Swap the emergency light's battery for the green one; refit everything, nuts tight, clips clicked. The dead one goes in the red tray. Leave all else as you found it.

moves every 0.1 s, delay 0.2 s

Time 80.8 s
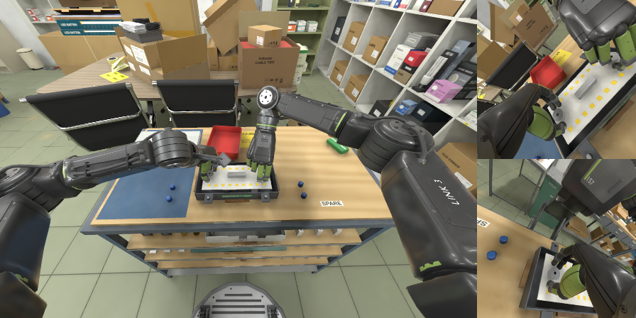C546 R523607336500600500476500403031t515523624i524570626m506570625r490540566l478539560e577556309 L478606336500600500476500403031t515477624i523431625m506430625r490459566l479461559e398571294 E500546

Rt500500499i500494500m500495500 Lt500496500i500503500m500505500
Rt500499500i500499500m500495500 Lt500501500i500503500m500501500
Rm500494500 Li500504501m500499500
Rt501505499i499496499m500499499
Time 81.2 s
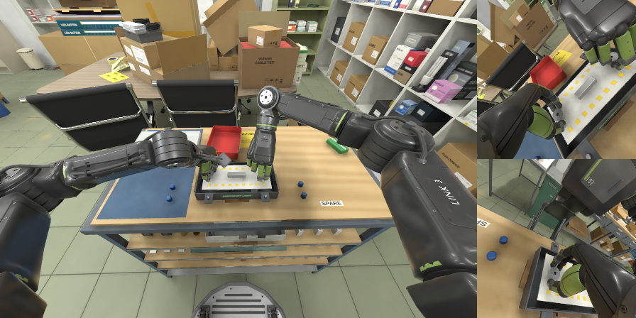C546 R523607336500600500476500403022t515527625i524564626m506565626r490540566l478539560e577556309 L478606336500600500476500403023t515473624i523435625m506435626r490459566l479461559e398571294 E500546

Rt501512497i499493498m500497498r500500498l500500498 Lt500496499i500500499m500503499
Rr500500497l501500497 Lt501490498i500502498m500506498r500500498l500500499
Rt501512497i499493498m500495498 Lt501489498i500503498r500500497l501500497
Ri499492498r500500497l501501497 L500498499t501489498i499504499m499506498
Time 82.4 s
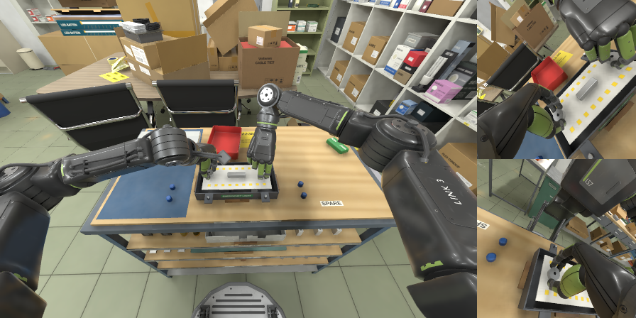C546 R523605336500600500476500403020t515528624i524563626m507562625r490540559l479540553e577555309 L478605336500600500476500403019t516471624i523438625m506436625r490459559l479460554e398570294 E500546

R501498499l500501499 L500498499r499499498l500499499
R501491500m499494497r500501499 L500491499l500499499
R503484501500503500500t502515496r500501499 L498485500
R511487504500515500500 L485487505
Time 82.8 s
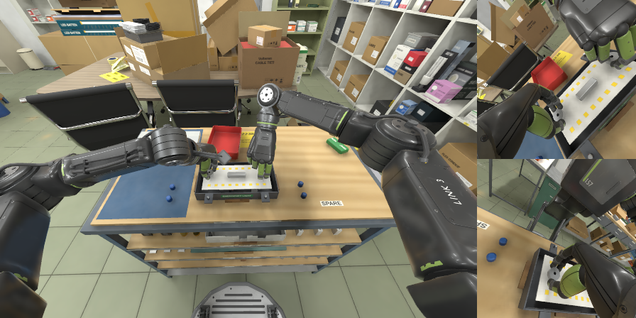C546 R523605336500600500476500403019t515528624i524562626m507562625r490541557l478541552e577555309 L478605336500600500476500403020t515471624i524438625m507436625r490458557l479459552e398570294 E500546

R519494507501528500500 L470493511
R523499509500535500500t502517496i499490497r500501499e537500486 L460497515
R524499510500538501500e538500483 L456502515
R525500510500538500500e538499481 L460510513
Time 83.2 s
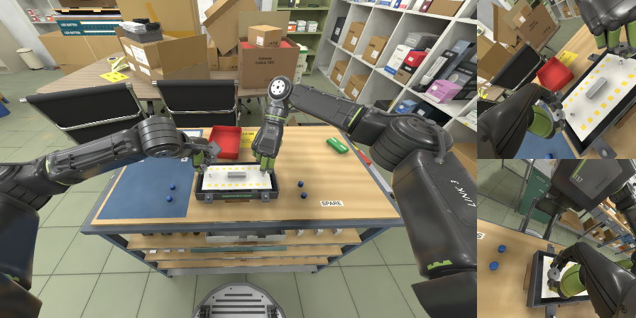C546 R527601338500600500456500410019t515528624i523562626m506562625r490542556l478541551e584554307 L472600339500600500476500403020t515471624i524438625m507436625r490458556l478458551e394568291 E500546

R525501509500538500500 L469519511t501487497i499504499m499508497r500499500
R524501510500538501500 L483528506t502485496i499505499m499509496
R523502510500537501500 L495529501t502487497i499504499e498508494
R521508508500532500500 L501524499t501489497i499503499m500508497
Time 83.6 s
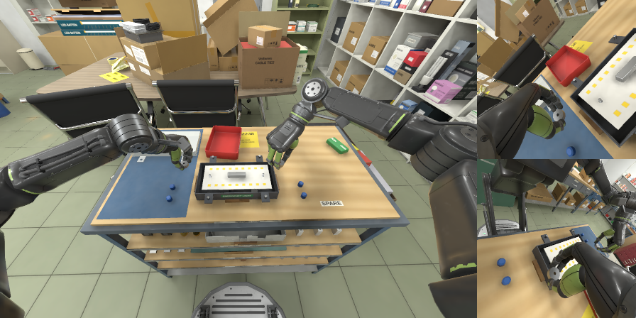C546 R537602343500600500414501448019t515528624i524562626m506562625r490543556l478542551e600554299 L455605345500600500476500403019t515471624i524438625m507436625r490458556l478458551e384568281 E500546

R517516506500525500500 L501516499
R510526503500515500500 L501508499
R503531501e502512497 L500502499
R500526499e499508500
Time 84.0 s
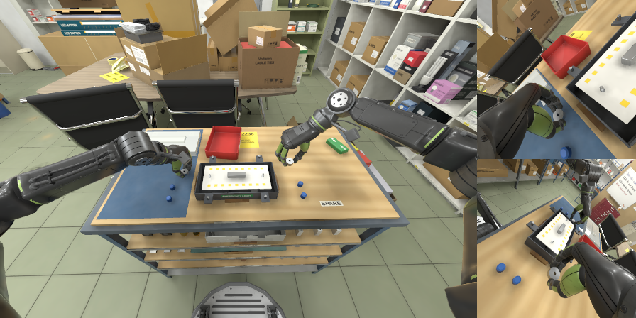C546 R546606347500600500400500493019t515528624i524562626m506562625r490543556l478542551e611556290 L453616346500600500476500403020t515471624i524437625m506436625r490457556l478458551e383571279 E500546

R499516499
R500507499
R500502499
hold
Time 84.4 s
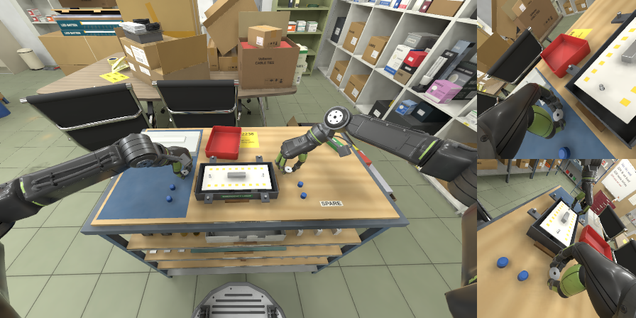C546 R547617347500600500400500498019t515528624i524562626m506562625r490543556l478542551e612559289 L454617346500600500476500403020t515471624i524437625m507436625r490457556l478458551e384572279 E500546

hold
R500499499t502513497i498492498m500496499 Lt500491498i499502500m500506498
Rt501504499i499497499m500499499 Lt500497500i500501500m500502500
Rt500499500i500501500m500501500 Lt500501500i500499500m500499500
Rt500497500i500503500m500503500 Lt500503500i500497500m500497500
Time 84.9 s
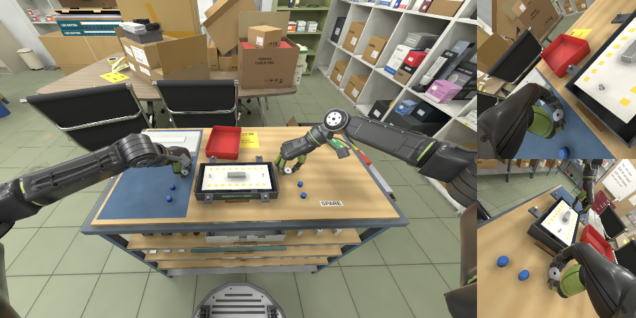C546 R547618347500600500400500498019t515528624i524563626m506562625r490543556l478542551e612560289 L454617346500600500476500403020t515471624i524437625m507436625r490457556l478458551e383572279 E500546

Rt500495500i500505500m500505500 Lt500505500i500495500m500495500
Rt500492500i500511499m500509500r500498504l500500503 Lt500507500i500492500m500492499r500501502l501502502
Rt500495499i500508499r500499504l500499503 Lt500505500m500494500r500502506l501503503
Rt500498500i500504500r500498507l501498506 Lm500497500r500501504l500501504
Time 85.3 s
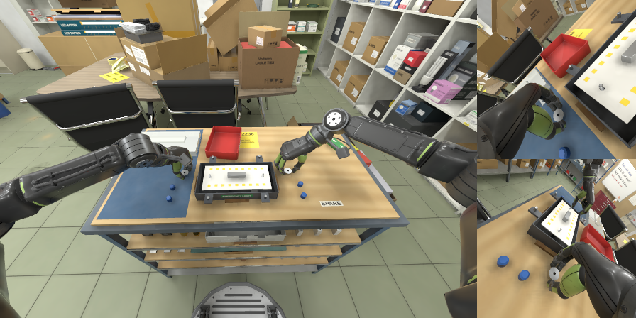C546 R547618347500600500400500498026t515525625i524566626m506565625r490543556l478542551e612560289 L454616346500600500476500403026t515475625i524434625m507432626r490457556l478458551e383572279 E500546

Rl500499503 Li500498500r500501503l500501503
Rr500500504l500500503 Lr500500502
R500497499r500500502l500500502 L500497499l500500502
R500488499r500500502 L500488499r500500502l500500502
